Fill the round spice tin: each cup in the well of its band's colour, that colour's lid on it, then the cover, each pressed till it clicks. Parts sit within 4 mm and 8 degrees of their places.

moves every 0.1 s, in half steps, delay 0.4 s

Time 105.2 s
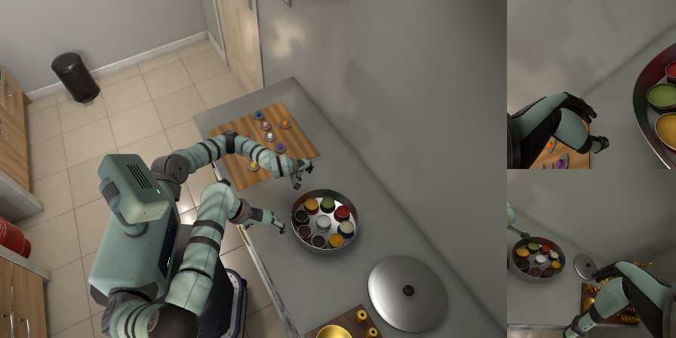C556 R490720345500600500600500491081t513490603i518589604m503590605e449670274 L524783436507600506429509430035t513484604i518437605m503437605e452763463

L461516598498488503500
L462522593498490503500
L461528591498490503500
L464528583498492503500m501500500e451508509
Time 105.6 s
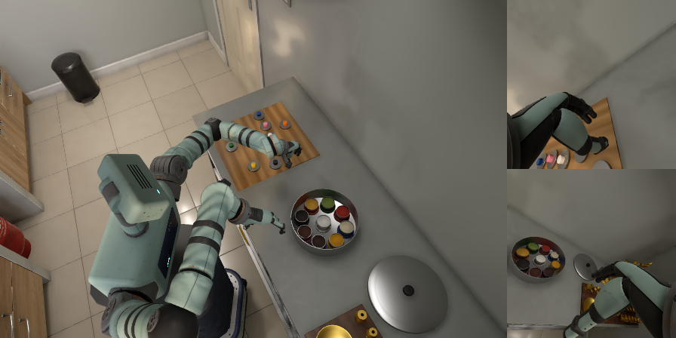C556 R490720345500600500600500491081t513490603i518589604m503590605e449670274 L516786458503600503434504425035t513484604i518437605m503437605e436757474

L474522563498494503500
L483514540500494503500
L490504517
hold
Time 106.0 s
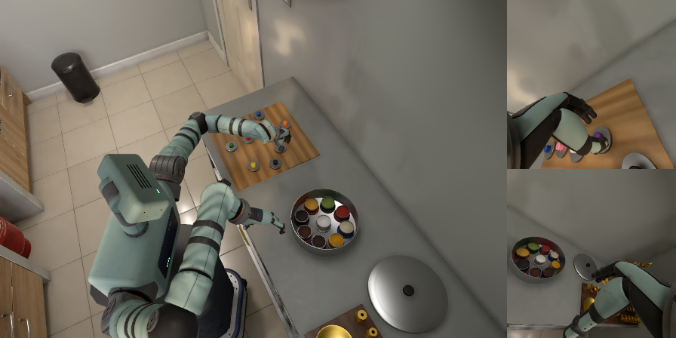C556 R490720345500600500600500491081t513490603i518589604m503590605e449670274 L508792478501600500439500421035t513484604i518437605m503437605e422756479

hold
hold
L500514497
L501532496t500498500i500502500m500502500
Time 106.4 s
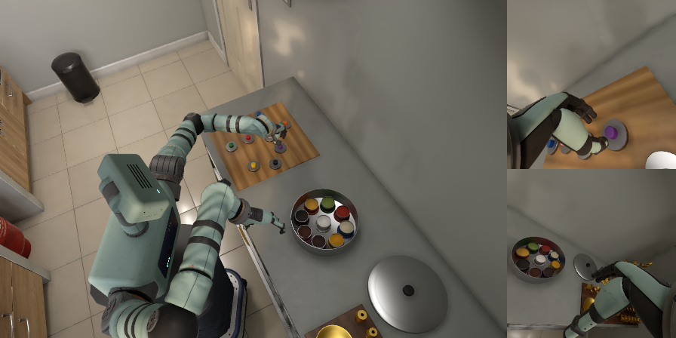C556 R490720345500600500600500491081t513490603i518589604m503590605e449670274 L506794482500600500441500419035t513484604i518437605m504437605e419757479

L501538496i500501500m499500500
L500538497t501494500i500503500m500501500
L498526499t500497500i500503500m500504500
L497512498t500497500i500504500
